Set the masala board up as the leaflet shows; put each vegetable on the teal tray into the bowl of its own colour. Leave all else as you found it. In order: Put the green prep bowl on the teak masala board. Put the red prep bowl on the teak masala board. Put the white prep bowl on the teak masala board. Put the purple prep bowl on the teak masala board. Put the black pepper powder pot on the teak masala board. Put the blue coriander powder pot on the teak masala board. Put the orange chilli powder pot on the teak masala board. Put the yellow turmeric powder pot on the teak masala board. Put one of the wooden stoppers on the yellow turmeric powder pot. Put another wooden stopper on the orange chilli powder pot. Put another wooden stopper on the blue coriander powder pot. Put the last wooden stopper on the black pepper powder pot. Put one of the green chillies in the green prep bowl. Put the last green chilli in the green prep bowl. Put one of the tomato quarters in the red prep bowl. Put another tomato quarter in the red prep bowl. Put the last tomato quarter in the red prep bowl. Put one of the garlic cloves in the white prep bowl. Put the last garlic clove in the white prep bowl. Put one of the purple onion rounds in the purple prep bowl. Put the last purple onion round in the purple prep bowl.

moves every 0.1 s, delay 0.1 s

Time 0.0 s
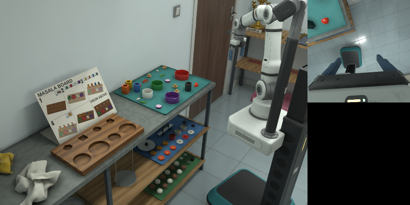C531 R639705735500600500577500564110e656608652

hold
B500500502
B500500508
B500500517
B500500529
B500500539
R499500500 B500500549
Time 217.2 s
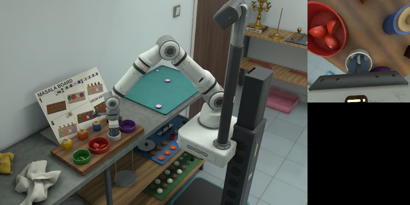C531 R449754578500600500483500599010e516632593

hold
R501500500500500500507
hold
hold
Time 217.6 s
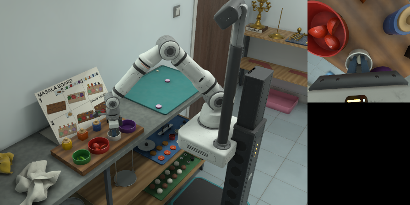C531 R449754578500600500483500599017e516632593

hold
hold
hold
R500492501
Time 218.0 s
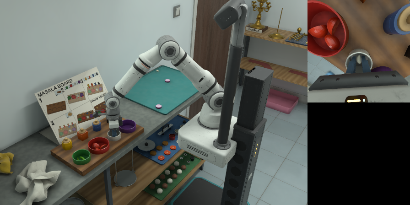C531 R449754578500600500483500599017e516632593

R500484501
R500476500
R501473502500500500513
R504473515500501500500
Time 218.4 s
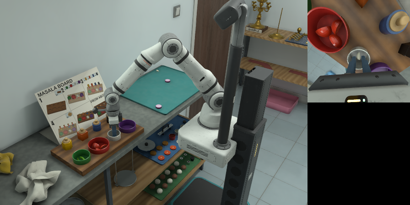C531 R449747578500600500483500599017e519629594

R508476531500503500500
R513483549500505501500
R517490560500507501500
R519495566500508501500
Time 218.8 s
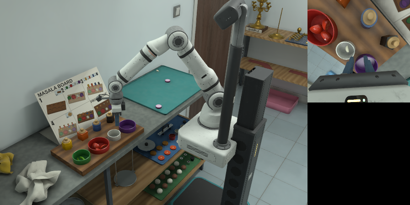C531 R453738594499600500488500599030e527623600

R518498568500509502500
R518501568501509502500
R518502568501510502500
R518502567501511502500
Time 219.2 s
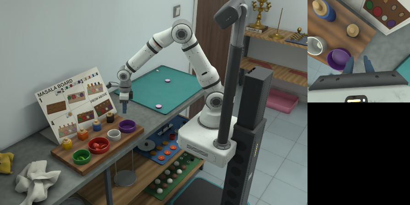C531 R461737622496600500501501600030e534618612

R519501568501511502500
R519501568501511502500
R518502568501512502500
R518502568501513502500
